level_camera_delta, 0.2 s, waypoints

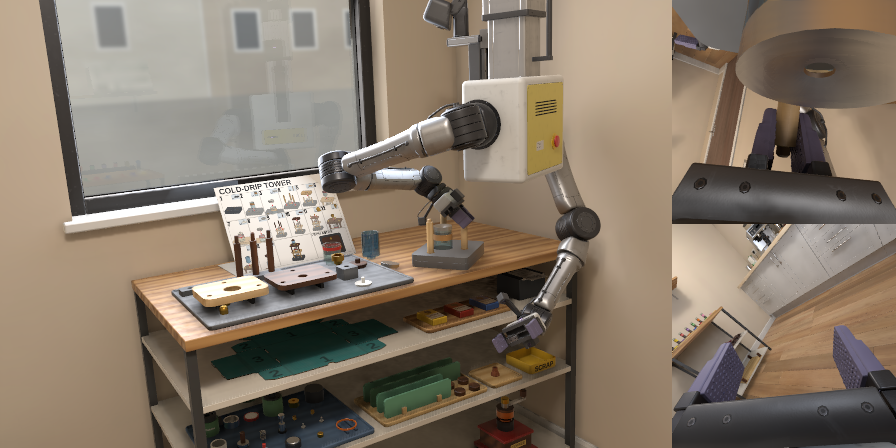R 425 662 1563, -56 -5 -82, -72 52 46, 94. L 372 416 1901, 63 71 -32, 45 0 89, 19. Base. Camera 1344, -1 21 98, 100 6 0

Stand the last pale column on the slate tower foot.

R500500500 L500501500500500500512 B500500500
